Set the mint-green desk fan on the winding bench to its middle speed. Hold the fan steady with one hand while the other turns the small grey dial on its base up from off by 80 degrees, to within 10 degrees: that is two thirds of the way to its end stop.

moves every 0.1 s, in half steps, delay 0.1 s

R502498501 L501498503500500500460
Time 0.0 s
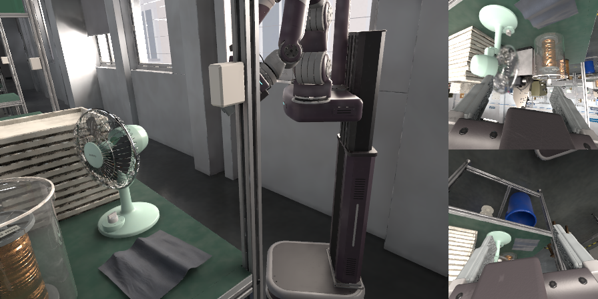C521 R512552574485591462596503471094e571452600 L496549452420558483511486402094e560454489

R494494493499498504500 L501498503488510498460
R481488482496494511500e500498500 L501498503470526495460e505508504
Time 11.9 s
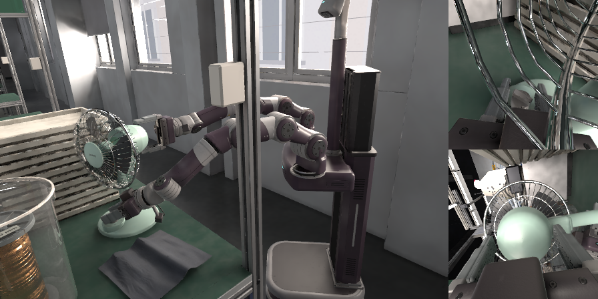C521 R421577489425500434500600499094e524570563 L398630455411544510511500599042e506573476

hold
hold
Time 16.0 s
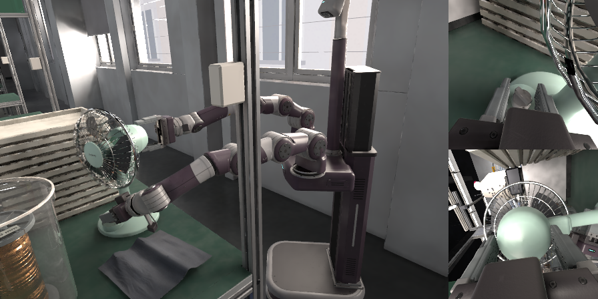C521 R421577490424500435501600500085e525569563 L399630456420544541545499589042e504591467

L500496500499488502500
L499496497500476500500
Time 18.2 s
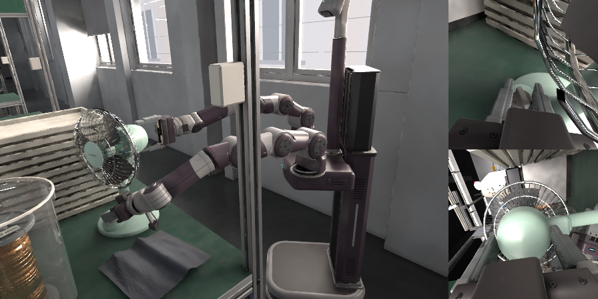C521 R421577490424500435500600500085e525569563 L398630456419545538543500590042e504587468

hold
hold
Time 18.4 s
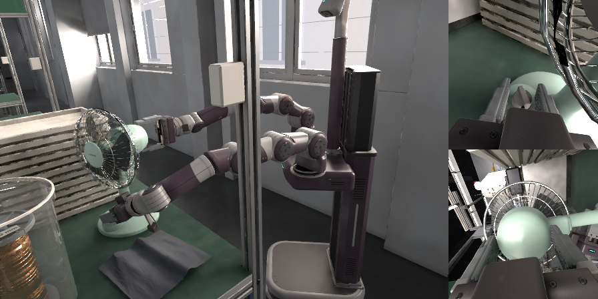C521 R421577490424500435500600500085e525570563 L399630456420545540545500589042e503591467

L500496500499488502500
L499496497499474502500
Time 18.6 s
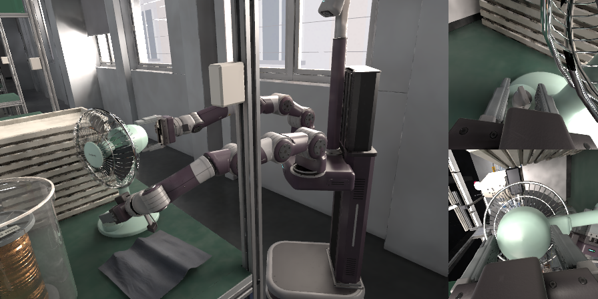C521 R421577490424500435500600500085e525570563 L399630456420544541545500589042e503591467

L501496498500466500500
L502500494501464498500
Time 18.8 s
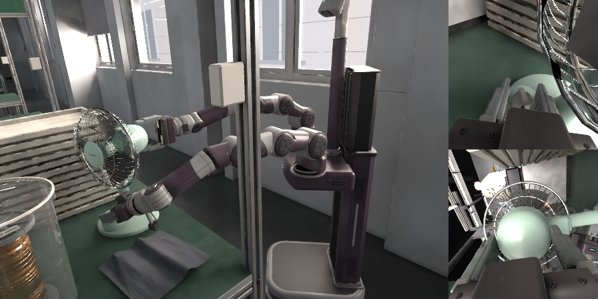C521 R421577490424500435500600500085e525570563 L398629456416543533537500593042e504583469

L502500494501466498500
L503500497500470500500
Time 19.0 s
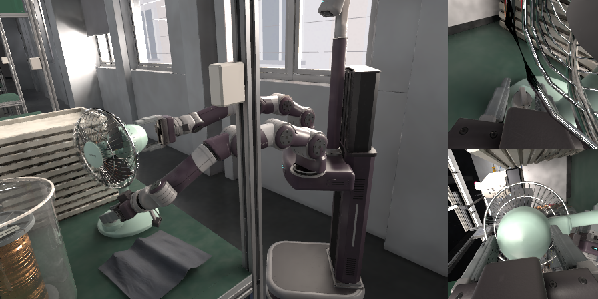C521 R421577490424500435500600500085e525570563 L398630455413544522524500597042e505576472

L503500499498482499500
hold
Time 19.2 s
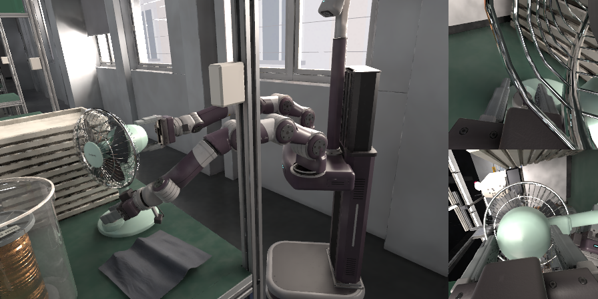C521 R421577490424500435500600500085e525570563 L398630455411544512513499599042e505573475

hold
L504496501500500500477
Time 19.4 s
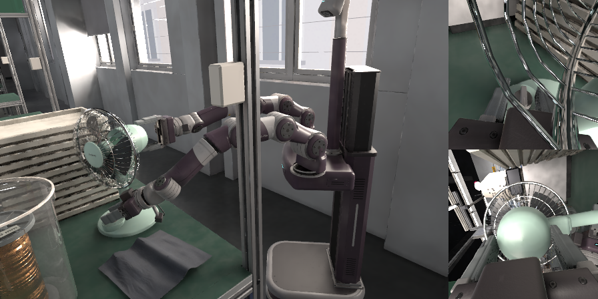C521 R421577490424500435500600500085e525570563 L398630455411544509510500599042e505572476

hold
hold
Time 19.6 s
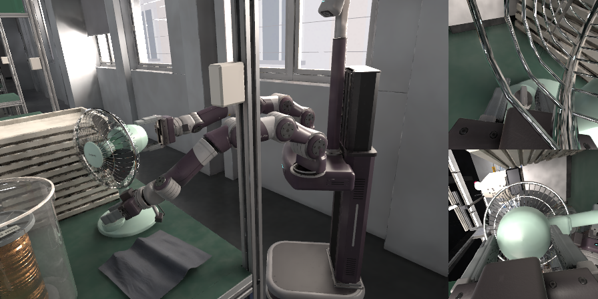C521 R421577490424500435500600500085e525570563 L398630455411544509510500599040e506572476

hold
hold
